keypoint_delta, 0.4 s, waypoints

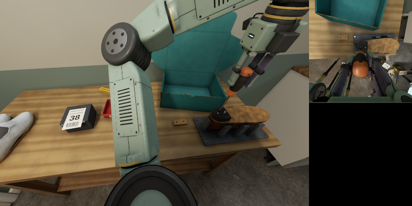R 262 195 290, 2 100 3, 100 -2 8, 31. Base. Head -4 46. Camera 498, 0 72 69, 100 0 0

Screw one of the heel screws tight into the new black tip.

R502503499524499535476502463 B500500500 E499499
